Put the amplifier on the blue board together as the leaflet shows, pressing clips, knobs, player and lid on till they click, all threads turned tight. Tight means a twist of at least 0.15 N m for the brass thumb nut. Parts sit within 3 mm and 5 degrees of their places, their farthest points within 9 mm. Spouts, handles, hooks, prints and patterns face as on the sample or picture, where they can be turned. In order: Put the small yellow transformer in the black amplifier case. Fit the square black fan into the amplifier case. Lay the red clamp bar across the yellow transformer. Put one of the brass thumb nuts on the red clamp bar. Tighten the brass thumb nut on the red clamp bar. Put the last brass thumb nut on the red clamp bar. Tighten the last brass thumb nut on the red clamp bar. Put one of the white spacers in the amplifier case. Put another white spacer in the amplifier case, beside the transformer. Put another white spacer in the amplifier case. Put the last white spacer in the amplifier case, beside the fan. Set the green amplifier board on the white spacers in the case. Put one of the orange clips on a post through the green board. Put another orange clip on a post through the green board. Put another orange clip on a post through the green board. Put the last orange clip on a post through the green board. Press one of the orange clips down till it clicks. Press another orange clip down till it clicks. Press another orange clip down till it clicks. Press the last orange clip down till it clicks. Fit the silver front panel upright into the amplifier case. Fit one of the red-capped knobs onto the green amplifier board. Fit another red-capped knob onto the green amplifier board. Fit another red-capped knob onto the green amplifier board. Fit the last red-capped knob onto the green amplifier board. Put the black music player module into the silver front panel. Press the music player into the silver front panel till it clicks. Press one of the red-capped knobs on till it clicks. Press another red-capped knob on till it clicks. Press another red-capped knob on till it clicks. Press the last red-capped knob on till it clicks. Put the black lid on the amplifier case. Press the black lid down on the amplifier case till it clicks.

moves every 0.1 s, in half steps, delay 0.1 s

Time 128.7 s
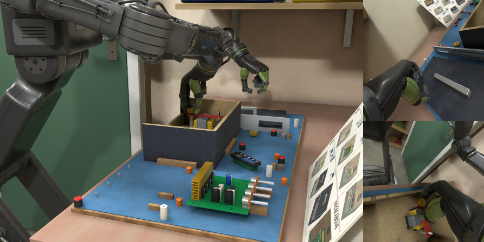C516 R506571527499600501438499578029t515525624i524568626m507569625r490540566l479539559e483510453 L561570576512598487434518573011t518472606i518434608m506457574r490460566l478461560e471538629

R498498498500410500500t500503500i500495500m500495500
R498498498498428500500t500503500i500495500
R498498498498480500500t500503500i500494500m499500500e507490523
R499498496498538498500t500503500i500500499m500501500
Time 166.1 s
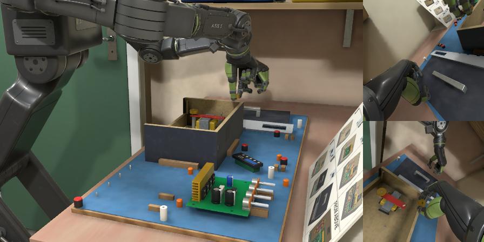C516 R532560519500600500535500594016t515532625i524562626m506563625r490543556l478542551e478502439 L561570577512598487434518573011t518472606i518434608m506457574r490460566l478461560e471538629

R460534498500500502500e490506486
R482532499e496514499
R494520499
hold
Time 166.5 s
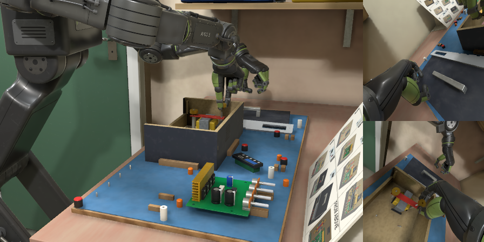C516 R527566519499600500535501594016t515532625i524562626m506563625r490543556l478542551e476504437 L561570576512598487434518573011t518472606i518434608m506457574r490460566l478461560e471538629

hold
hold
R498498500502500502500
R498500500501500506500
R498502500499500508500
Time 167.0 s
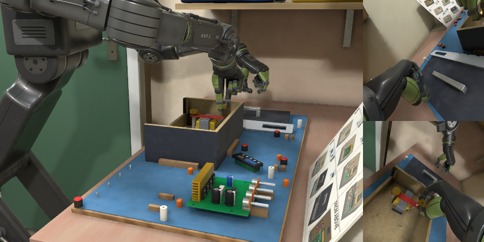C516 R527566519497600500535501594016t515532625i524562626m506563625r490543556l478542551e477505438 L561570576512598487434518573011t518472606i518434608m506457574r490460566l478461560e471538629

R500504502499500506500
R500508500501500504500
R498512498
R496508497
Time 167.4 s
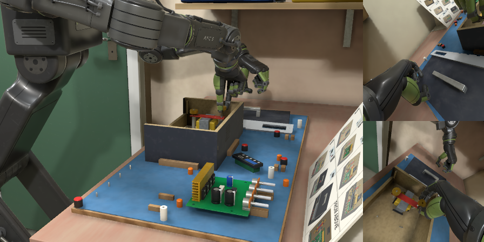C516 R527568520493600500535502594016t515532625i524562626m506563625r490543556l478542551e477506439 L561570577512598487434518573011t518472606i518434608m506457574r490460566l478461560e471538629

R498504500
hold
hold
hold
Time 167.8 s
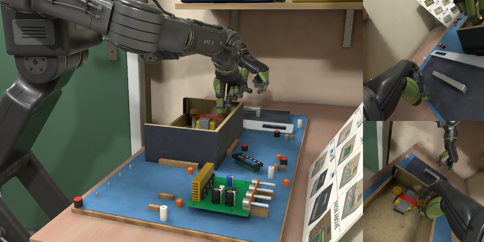C516 R527570520493600500535502594016t515532625i524562626m506563625r490543556l478542551e477507439 L561570576512598487434518573011t518472606i518434608m506457574r490460566l478461560e471538629

R496500497500500498500
R496500497501500496500
R496504497499500494500
R496506499499500492500
R496504499501500492500
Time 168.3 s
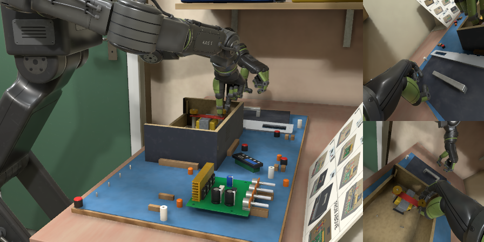C516 R527571519496600500535501594016t515532625i524562626m506563625r490543556l478542551e476507438 L561570576512598487434518573011t518472606i518434608m506457574r490460566l478461560e471538629

R498502498501504494500
R498502498498522498500
R498500500498544500500
R498502500500562500500e489518492
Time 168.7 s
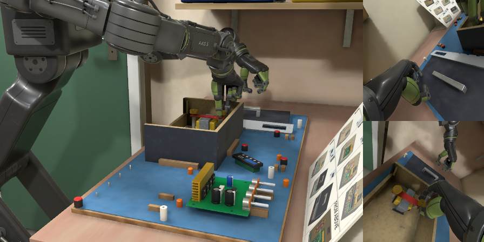C516 R526571519499600500545500589016t515532625i524561626m506563625r490543556l478542551e476506437 L561570576512598487434518573011t518472606i518434608m506457574r490460566l478461560e471538629

R498502498500570500500t501515496i499492498m500494498
R498500498500568500500t500506498i500497499m500498499
R498500500500556500500t500499500i500501500m500501500
R498500500500510500500t501497500i499503500m500503500
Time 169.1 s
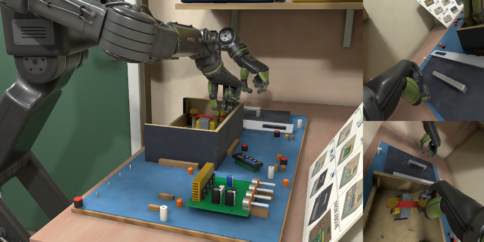C516 R526571520499600500581501559017t514531625i524562626m506564625r490543556l478542551e474512437 L561570576512598487434518573011t518472606i518434608m506457574r490460566l478461560e471538629

R498500498500460500500t501496500i499505500m500505500
R499498496500436500500t501492500i500509500m500508500r500499502l500500502e509462493
R498498498500432500500t500494500i500507500m500504500r500498506l501498505
R500496498500432498500i500503500r500499504l500499503
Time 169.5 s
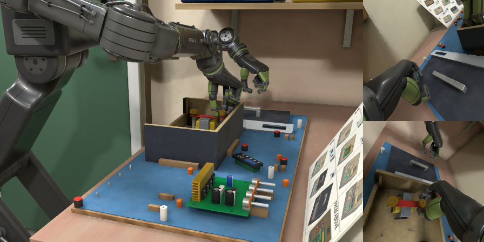C516 R526572519499600500562501579031t515524625i524569626m506571625r490542557l478542552e475507436 L561570576512598487434518573011t518472606i518434608m506457574r490460566l478461560e471538629

R500498500500432498500l500498505
R498496500502430498500r500498504
R496496501502424500500t500507500i500493500m500495500r500499506l501499504
R498498500500412500500t500506500
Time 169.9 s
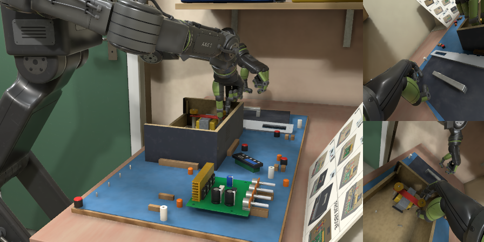C516 R527571519500600500515500599033t515523625i524570626m506570625r490540563l478539558e478509442 L561570576512598487434518573011t518472606i518434608m506457574r490460566l478461560e471538629

R498498500500406500500t500506500i500493500m500495500
R498498500500412500500t500505500i500493500m500495500
R496498499500436498500t500505500i500498499m500495500
R496498497500492498500t500501500m500495500
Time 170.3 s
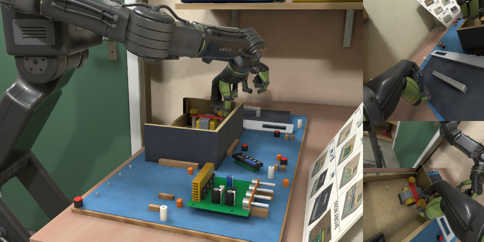C516 R527571520499600500453499588019t515530625i524563627m506563625r490540566l479539560e484510457 L561570577512598487434518573011t518472606i518434608m506457574r490460566l478461560e471538629

R499498496500546500500m500495500
R497498495500580500500t500504499i500498500m500499500e470500429
R497498495500594500500t501511497i499494499m500497498r500500499l500500499
R496498497500588500500t502516495i499491497m500493496r500500497l500500497
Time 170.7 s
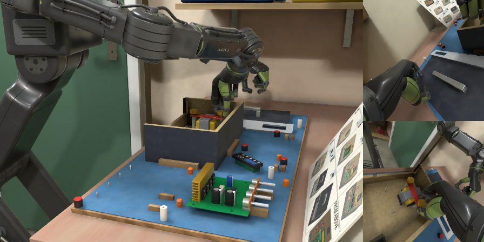C516 R527571519500600500488500599018t515530625i524564626m506562626r490540566l479539560e479510444 L561570576512598487434518573011t518472606i518434608m506457574r490460566l478461560e471538629

R496498499502580500500t503519494i498489496m500490495l501500497
R496498501502574500500r500500497e482494469
R496496501500574500500i498490497r500500497l501501497e478526481
R496496501500576500500t503517495m499492497l500500498e472562496
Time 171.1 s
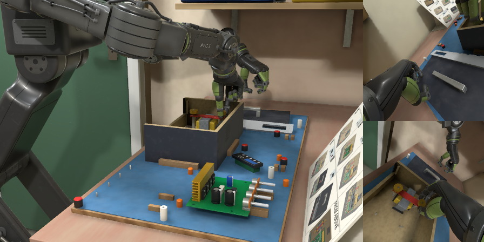C516 R527571519499600500544500590015t514532624i524563625m506561625r490540563l479539557e474511437 L561570576512598487434518573011t518472606i518434608m506457574r490460566l478461560e471538629

R496496501502576498500t502508498i499496499m500496499r500500499l500500499e475566507
R498496502500574498500t501500500i500501500m501500500r500500502l500500502
R498496502500536498500t500498500i500502500m500502500l500500502
R498496502500478498500t500496500i500504500m500504500
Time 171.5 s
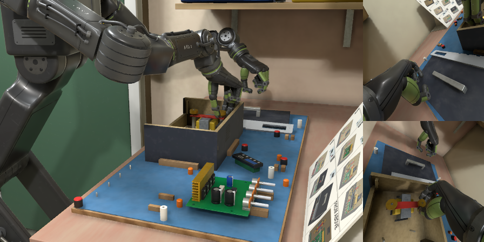C516 R526571519499600500583501556018t514530625i524564626m507562626r490540562l479539556e471520438 L561570576512598487434518573011t518472606i518434608m506457574r490460566l478461560e471538629

R498498502500440500500t501492500i500508500m500509500r500500501l500500501e512464490
R500498500500428500500i500505500m500509500r500500502l500500502
R500496498500426498500t501496500m500505500
R498496498500424498500m500501500r500500502
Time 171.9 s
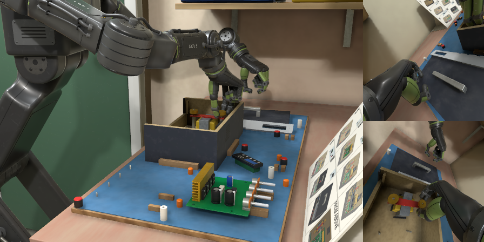C516 R527571520499600500553501585033t515522625i524570626m506571626r490540565l479539558e473514437 L561570576512598487434518573011t518472606i518434608m506457574r490460566l478461560e471538629

R498498498500422500500t500501500m500499500l500500501
R498498498500418500500t500507500i500494500m500494500
R498498500500408500500
R496498499502406500500t500506500i500494500m500494500
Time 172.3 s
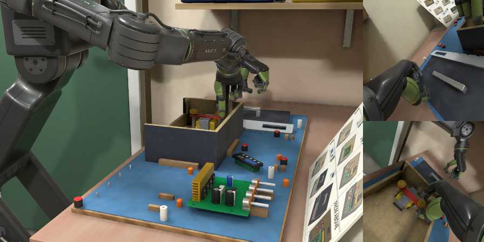C516 R527571519499600500496500600027t515526625i524567626m506568626r490540566l478539559e479514447 L561570576512598487434518573011t518472606i518434608m506457574r490460566l478461560e471538629

R498498502502414498500t500505500i500494500m500494500
R498498500500446498500t500505500i500494500m500494500
R496496497498504500500t500500499i500499499m500494499
R497498495498556500500t500500499i499500499e479502447
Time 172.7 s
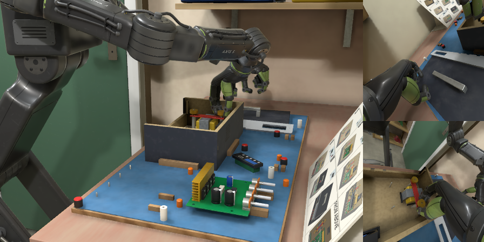C516 R527571520499600501450499587018t515529625i525562626m506561626r490540566l478539559e483514456 L561570577512598487434518573011t518472606i518434608m506457574r490460566l478461560e471538629

R497498495500586500500t501510498i499494499
R497498495500594500500t502517496i499491498m499495497r500500497l501500498
R496498497502590500500t502521494i498488497m499491496
R496498501502586498500r500500497l501500497
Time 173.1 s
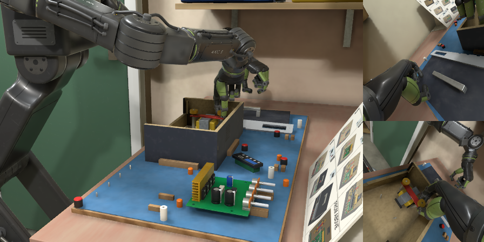C516 R527571519499600500508500600016t514531625i525562626m506561626r490540564l479539558e476514441 L561570576512598487434518573011t518472606i518434608m506457574r490460566l478461560e471538629

R494498501502584498500r500500497e472522472
R496498501502582500500t504519494l500500498e465560493
R496498499502580500500t503512497i499493498m500495498r500500499e466576513
R496496499500576500500t501502500i500499500m500499500r500500501l500500501
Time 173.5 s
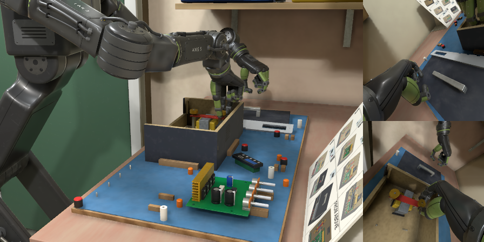C516 R527571519499600500564500577015t514531625i524561626m506560625r491540561l479539555e469523438 L561570576512598487434518573011t518472606i518434608m506457574r490460566l478461560e471538629

R498496502500554498500t500498500i500502500m500502500r500500502
R498498502500498498500t500496500i500503500m500503500
R496498501500448500500t501493499i500509499m500508499l500500501
R498498498500424500500t502492499m500509499r500500502l500500502e518458488
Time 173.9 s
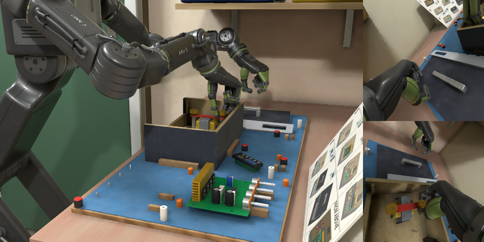C516 R526571520499600500576500565022t513527625i524564626m506564626r491540563l479539557e468525439 L561570577512598487434518573011t518472606i518434608m506457574r490460566l478461560e471538629

R501496496500416498500t501496500m500506500
R500496498500416498500
R498498500500416498500t500502500i499500500r499500501l500500501
R498498500500412500500t500507500i499495500m500495500r499500501
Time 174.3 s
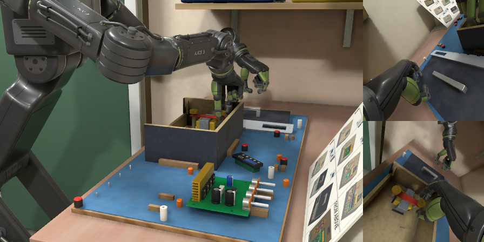C516 R527571519499600500526500597035t515522625i524571625m506571626r491540565l479539559e474519442 L561570576512598487434518573011t518472606i518434608m506457574r490460566l478461560e471538629

R498498500500404500500t500507500i500495500
R498496500502406498500i500495500m500494500
R498498500502416498500t500505500i500495500m500495500
R498498500500456500500t500505500i500495500m500495500
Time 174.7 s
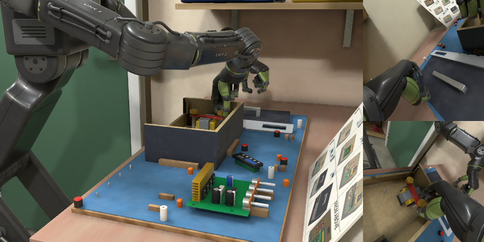C516 R527571520499600501460499592022t515529625i524566625m506565626r490540566l478539559e482517457 L561570577512598487434518573011t518472606i518434608m506457574r490460566l478461560e471538629

R496496499498516500500t500500499i500495500m500494500
R496498497498564500500i500499500m500497500
R497498495500590500500t501510498i499497499m500498499e461514422
R497498495500598500500t502517496i499495498m500496497r500501498l501500498
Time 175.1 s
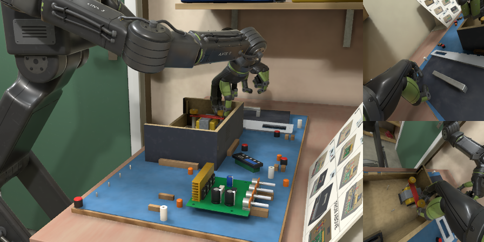C516 R527571520499600500477500597019t515528624i524563626m506561626r490540566l478539559e477518448 L561570577512598487434518573011t518472606i518434608m506457574r490460566l478461560e471538629

R496498497502596500500t502521494i499491497m500492496r500500497
R496498501502594498500t502518495m500490496l501500497e458536466
R495496503502596498500t503517495m500490496r500500497e450574497
R498496502502594498500r500500497l501500498e452590524
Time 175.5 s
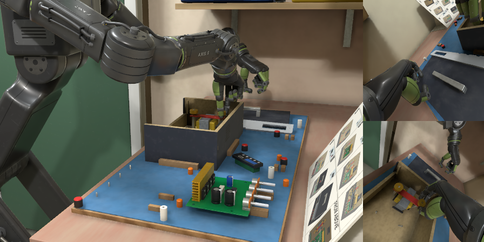C516 R527571519499600500546501589016t513531624i524562625m506562626r490540563l479539557e468526440 L561570576512598487434518573011t518472606i518434608m506457574r490460566l478461560e471538629

R500496502502586500500r500500497l500500498
R500496502500570500500
R500496502500538498500r500501497l500501498
R500494500500512498500t505518495l500501498
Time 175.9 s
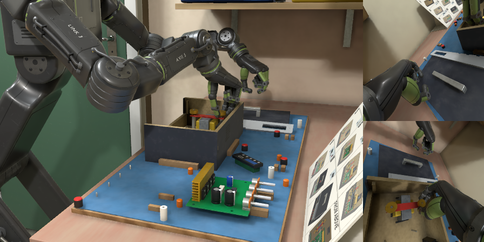C516 R526572519499600500586501551016t514531624i524561625m506562626r490540560l479540554e464536445 L561570576512598487434518573011t518472606i518434608m506457574r490460566l478461560e471538629

hold
Rt504518494r500501498l500501498
R498496502t502512496i499495498m500494497r500501499l500501499
R498496502500496498500t500503500i500499500m500499500r500500501l500500501
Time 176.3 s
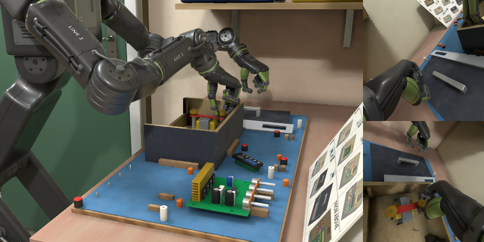C516 R526571519499600500587501549016t515530625i524561625m506561625r490541557l478541552e464536445 L561570576512598487434518573011t518472606i518434608m506457574r490460566l478461560e471538629

R498496502500486500500t500499500i500502500m500502500
R496498499500464500500t500497500i500504500m500504500
R494500497498442500500t500495499i500507500m500507499
R497500495498422500500t501493499i500507500m500508499r500500502l500500502
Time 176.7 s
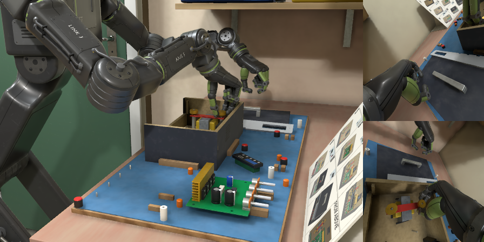C516 R526571520499600500576500565022t514527625i524564625m507565626r490541558l478541553e465533442 L561570576512598487434518573011t518472606i518434608m506457574r490460566l478461560e471538629

R498498498500410500500t501496500m500505500e526470504
R501498496502404500500i499502500r500501504l501498503
R500498498502402500500t500506500i499495500m500496500r500500506l501498505
R498498500500402500500t500507500i500495500m500495500
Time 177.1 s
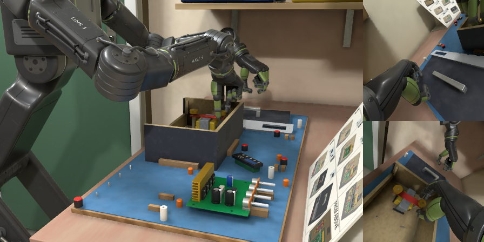C516 R526572519499600500520501598033t515522625i524570625m507571625r490541562l478540556e472527446 L561570576512598487434518573011t518472606i518434608m506457574r490460566l478461560e471538629

R498496502500402498500t500506500i500495500m500495500r500499503
R498496502502410498500t500505500i500495500m500495500
R498496500502430500500t500504500i500495500m500495500
R496498497500486500500t500499500i500497500m500495500
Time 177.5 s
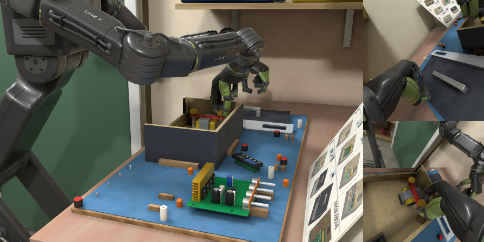C516 R527571520499600501454499589019t515529625i524563626m507564625r490540566l479539559e481521460 L561570577512598487434518573011t518472606i518434608m506457574r490460566l478461560e471538629

R496498497498542500500t500503499m500499499
R497500495498580500500t500511497i499496498m500497498r500500498l500500499
R497500495500596500500t501517495i498493497m499494497r500500497l501500497
R496498497500600498500t502518494i498492497m499492497r500500497
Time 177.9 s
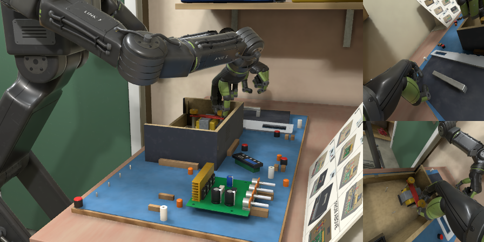C516 R526571519499600499486501599017t514531624i524562625m507563625r490540565l479539559e474526449 L561570576512598487434518573011t518472606i518434608m506457574r490460566l478461560e471538629

R496498499500598498500t503516495i498491498r500500497l501501497
R498498500502598498500r500500497e459536476
R498496500502596500500t502513496i499492497m500493497l500500498
R498496500502590500500t501506499i500497499m500497499r500500501l500499500
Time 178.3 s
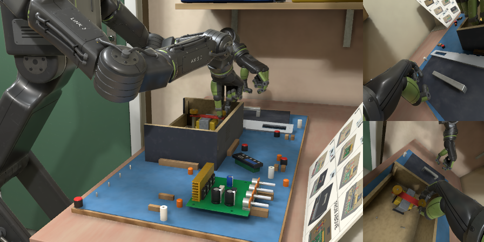C516 R526572519499600500555501583015t515532624i524562626m506563625r490540561l479540555e465533443 L561570576512598487434518573011t518472606i518434608m506457574r490460566l478461560e471538629

R498496500500576500500t499500500i500501500m500501500l500500501
R498496500500526500500t500498500i500503500m500503500l500500502
R498498500500468500500t500496500i499505500m500505500
R498498498500428500500t501493500i500507500m500507500r500500502l500500502
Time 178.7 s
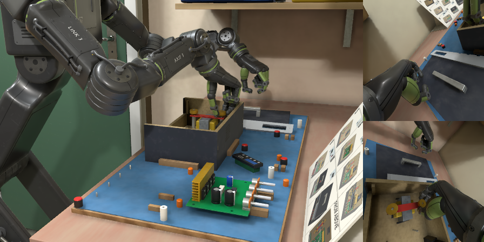C516 R526571520499600500580501560020t514529624i524564625m506565625r491540562l479539556e464535444 L561570577512598487434518573011t518472606i518434608m506457574r490460566l478461560e471538629

R501498496500410498500i500505500m500505500
R500498498500404498500r500500502l500500502e531470512
R500496500500404500500t500502500i500498500m501499500r500500502l500500502
R498496500502402500500t500506500i500495500m501495500
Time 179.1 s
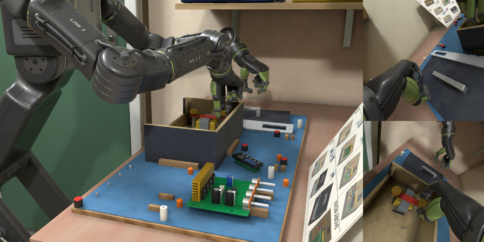C516 R526572519499600499527501596032t515523624i524570625m506571625r491540565l479539558e470528445 L561570576512598487434518573011t518472606i518434608m506457574r490460566l478461560e471538629

R500496500502400500500i500495500
R498498500502406498500t500505500i500495500m500495500
R498498500500418498500t500504500i500495500m500495500
R496498499500462500500t500499500i500495500m500495500
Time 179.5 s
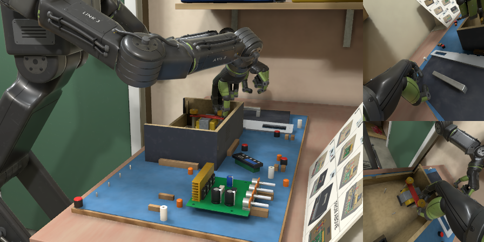C516 R527571520499600501459499591020t515529625i524564626m507565625r491540566l478539559e480522459 L561570577512598487434518573011t518472606i518434608m506457574r490460566l478461560e471538629

R498496500500522500500i500499500m500495500
R499498496500566498500m500495500
R497498493500590500500t500508498i499496499m499499499
R497498495500598500500t501514497i499492498m499496498r500501498l501500498
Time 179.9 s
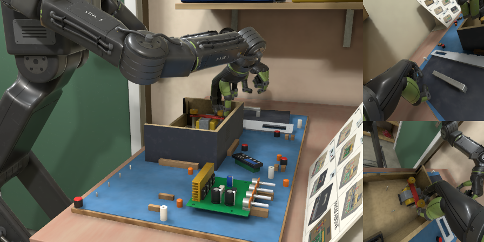C516 R527571520499600500479500598019t515528625i524563626m507561626r491540566l478539559e475526451 L561570577512598487434518573011t518472606i518434608m506457574r490460566l478461560e471538629

R496498497500600500500t502519495i498489497m499492496r500500497
R496498499500598500500t503517495m500491496l501500497e458532468
R496498499502598500500t503516495r499500497e461542490
R498496500502594498500t502509498i499494498m500495498r500500499l500500499
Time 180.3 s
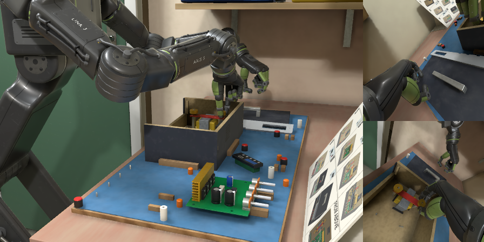C516 R526571519499600500549501587016t514531624i524562626m506562625r491540563l479539557e465533443 L561570576512598487434518573011t518472606i518434608m506457574r490460566l478461560e471538629

R498496500500584498500t500501500i500499500m499500500r500500501l500500501
R498496502500548498500t500498500i500502500m500502500
R498496500500490498500t500497500i500504500m500504500
R498498500498442500500t501493500i500510500m500509500r500500501l500500501
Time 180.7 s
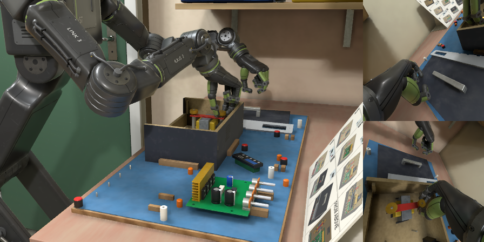C516 R526571520499600500582500557020t513529625i524564626m506563625r490540563l479539557e463537445 L561570577512598487434518573011t518472606i518434608m506457574r490460566l478461560e471538629

R498498498498416500500t501493500i500507500r500500502l500500502
R498498498500406500500t501496500m500504500
R500498498502400500500
R500498500502398500500t500507500i500492500m500494500r500500501
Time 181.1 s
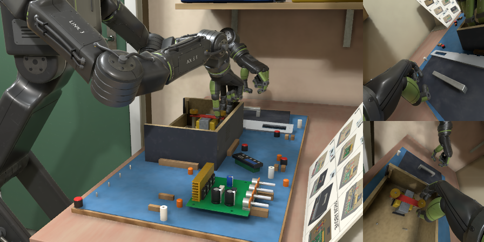C516 R526571519499600499534501594034t515522625i524571626m506571626r490540565l479539559e470529445 L561570576512598487434518573011t518472606i518434608m506457574r490460566l478461560e471538629

R498496500502398498500t500507500
R498496500500404498500t500506500i500492499m500494500
R498496500500414498500t500505500i500492499m500494500
R498496500500446500500t500505500i500497500m500494500
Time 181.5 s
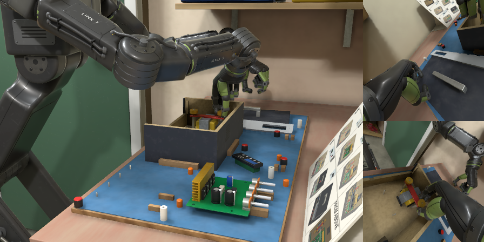C516 R527571520499600500463500593020t515529625i524563626m506564626r490540566l479539559e479522458 L561570577512598487434518573011t518472606i518434608m506457574r490460566l478461560e471538629

R498498498500504500500t500500499m500494500
R498498498500556500500t500507498i499496499m500498499
R497498495500586500500t501514496i498492497m500496497r500500498l500500498
R497498495500596500500t502519494i498490496m500494496r500500497
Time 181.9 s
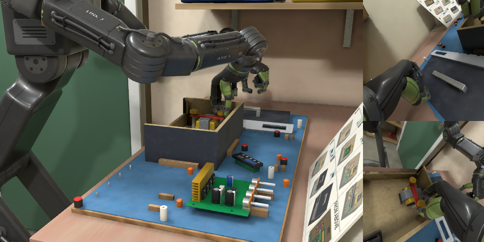C516 R527571520499600500474500597017t515529625i524561626m506562626r490540566l479539559e475526452 L561570577512598487434518573011t518472606i518434608m506457574r490460566l478461560e471538629

R496498499500598498500m500492496l501500497
R498496502500598498500r500500497
R498496502502596500500i498490497r500500497l501501498
R498496502502596500500r500500497l500500498
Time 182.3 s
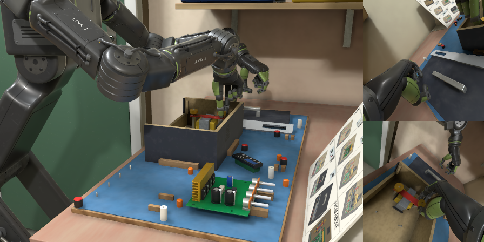C516 R526571519499600499544501590015t514531624i525561625m506562625r491540562l479539556e466531443 L561570576512598487434518573011t518472606i518434608m506457574r490460566l478461560e471538629

R498496502502586500500
R498494502502570498500t504517495r499500497l500500498
R498494502500540498500
R498494502500514500500
